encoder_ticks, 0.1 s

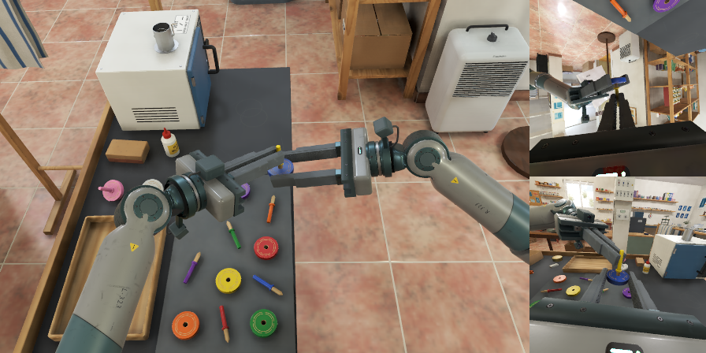R joints 45 -14 -50 78 -114 46 -30, 570 407 163, 7 97 -23, 99 -8 -8, 48. L joints -13 68 17 110 -53 44 128, 565 416 207, 63 -73 -26, 74 67 -9, 7. Torso joints 646. Camera 83 393 773, 61 5 -79, 2 -100 -5
2564,1889,1476,2930,754,2570,1707,48,1901,2827,2247,3295,1445,2554,3499,7,646

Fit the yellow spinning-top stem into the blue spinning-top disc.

2564,1889,1476,2931,755,2568,1707,38,1897,2817,2236,3290,1441,2555,3485,0,646
